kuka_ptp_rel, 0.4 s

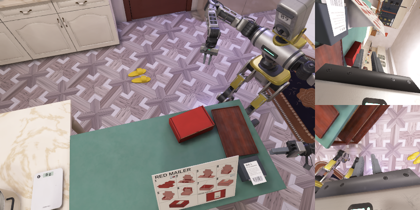R joints 123 62 -109 119 -74 78 19, 403 -217 978, 17 18 -97, 59 -81 -4, 22. L joints 73 90 -85 88 1 33 -7, 525 443 981, 84 -52 -17, 15 -9 98, 24. Torso joints 330. Base. Camera 1157 393 1960, -26 -45 -86, -84 54 -3

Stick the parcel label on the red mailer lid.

SET_base({forward 7.5, left 0.1, turn_left 2.11})
